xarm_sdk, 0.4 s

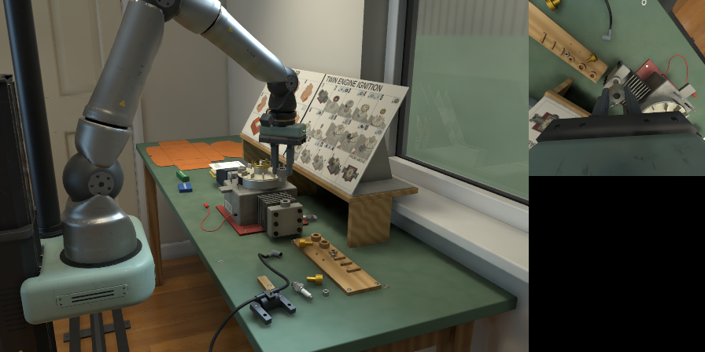R 497 109 196, 1 0 -100, -73 69 0, 26. Base. Camera 42 -991 539, 33 90 -29, 94 -35 0
arm.set_servo_cartesian([496.9, 108.9, 196.2, -179.8, 0.2, -133.5])
arm.set_gripper_position(204)
base.move(0.0, 0.0, 0.0)

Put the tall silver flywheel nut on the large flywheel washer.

arm.set_servo_cartesian([502.2, 216.3, 218.4, -180.2, -0.1, -125.0])
arm.set_gripper_position(111)
base.move(0.0, 0.2, 0.0)
